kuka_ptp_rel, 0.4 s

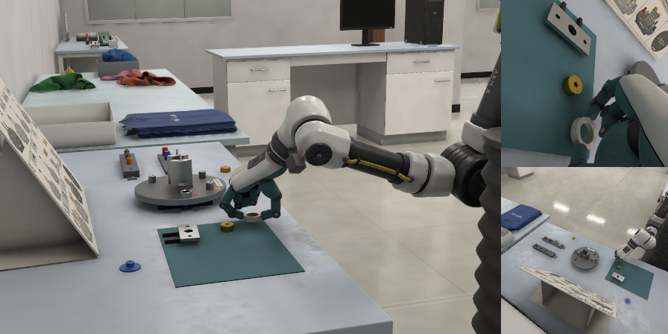R joints 11 8 103 -17 -80 14, 474 -348 9, -9 -25 -96, 94 -34 0, 17, tips 17 24 107, 17 69 108, 7 43 65, -10 41 58, -21 40 52. Torso joints 327. Base. Camera 746 770 407, -23 -94 -25, -97 24 -2

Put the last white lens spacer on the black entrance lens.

PTP_REL {A1 6.11, A2 13.38, A3 -2.94, A4 16.42, A5 -0.94, A6 -4.53}
GRIP(2.0)
SET_middle({middle_x 0.0, middle_y 1.0, middle_z -1.5})
SET_ring({ring_x -0.9, ring_y 0.7, ring_z -0.7})
